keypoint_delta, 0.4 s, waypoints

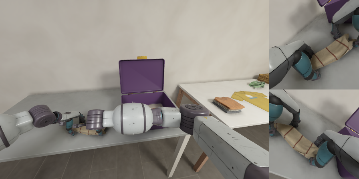R -218 562 431, -5 100 1, -9 -1 100, 48, tips 23 28 152, 30 94 154, 6 99 154. L -393 561 449, 3 100 0, -19 1 -98, 72, tips 22 -13 153, 30 -105 155, 6 -105 154. Base. Head -8 30. Camera 1381, 0 50 87, 100 0 0

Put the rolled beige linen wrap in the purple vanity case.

R500502499501500489499499514t499489501i500506500m500502501 L500502500501500504499500495t500495500i500503500m500502500 B500500500 E499500
